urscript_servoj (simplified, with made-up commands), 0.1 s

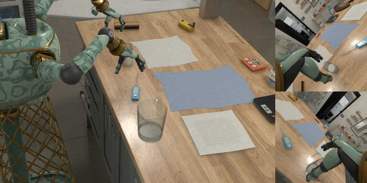R joints 153 64 55 117 -85 -75 49, 391 -232 258, 0 0 -100, 100 0 0, 81, tips 13 -10 103, 18 89 104, 3 90 105. L joints 129 49 69 109 87 68 -125, 437 155 225, -1 0 -100, -99 12 1, 55, tips 13 -6 105, 18 -73 106, 4 -74 105. Torso joints 710. Camera -26 -1484 1157, 27 75 -61, 95 -31 4
right: servoj([2.6695, 1.1147, 0.9581, 2.0359, -1.4840, -1.3038, 0.8513])
right: rq_move(0)
right: set_thumb([0.013, -0.010, 0.103])
right: set_index([0.018, 0.089, 0.104])
right: set_middle([0.003, 0.090, 0.105])
left: servoj([2.2546, 0.8495, 1.2121, 1.9077, 1.5252, 1.1922, -2.1864])
left: rq_move(81)
left: set_thumb([0.013, -0.006, 0.105])
left: set_index([0.018, -0.073, 0.106])
left: set_middle([0.004, -0.074, 0.105])
set_torso([0.710])

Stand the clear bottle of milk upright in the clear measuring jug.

left: servoj([2.1305, 0.8230, 1.1750, 1.7422, 1.4872, 1.0546, -2.3311])
left: rq_move(72)
left: set_thumb([0.013, -0.004, 0.105])
left: set_index([0.018, -0.075, 0.105])
left: set_middle([0.003, -0.074, 0.105])
